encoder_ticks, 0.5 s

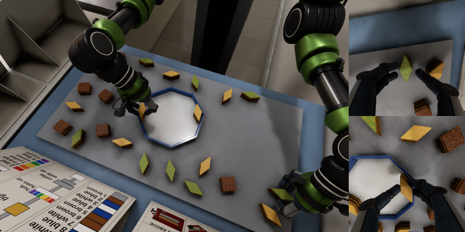R joints -7 19 85 40 -99 101, 574 -86 77, 0 0 -100, 9 -100 0, 18, tips 0 -20 145, 12 11 147, -12 18 146. L joints 19 22 76 22 -64 144, 643 379 49, 0 0 -100, 97 -22 0, 35, tips 0 26 145, 12 -25 146, -12 -26 146. Torso joints 735. Base. Camera 783 116 587, -41 -17 -90, -39 92 0
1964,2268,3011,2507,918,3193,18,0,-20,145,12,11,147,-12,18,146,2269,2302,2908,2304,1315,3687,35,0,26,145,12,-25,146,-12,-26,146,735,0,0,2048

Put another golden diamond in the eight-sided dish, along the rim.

1964,2262,2967,2502,957,3160,3,0,-18,145,12,8,146,-12,16,146,2269,2301,2894,2307,1330,3679,35,0,26,145,12,-24,146,-12,-25,146,735,0,0,2048
